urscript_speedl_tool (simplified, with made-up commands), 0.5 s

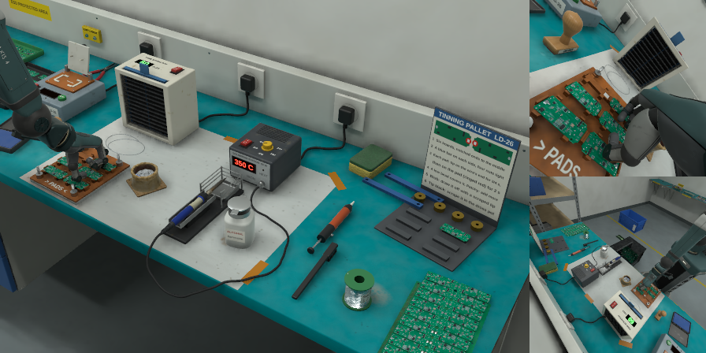R -397 900 1218, 8 99 -6, 58 0 82, 14, tips 17 26 106, 17 67 108, 6 43 74. Base. Camera 917, 0 60 80, 100 0 0

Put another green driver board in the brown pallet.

speedl(in_tool([0.001, 0.001, 0.004, 0.00, 0.00, 0.00]), a=5)
rq_move(237)
set_thumb([0.002, 0.010, 0.000])
set_index([0.003, -0.010, 0.000])
set_middle([0.000, 0.000, 0.000])
set_base([0.000, 0.000, 0.000])
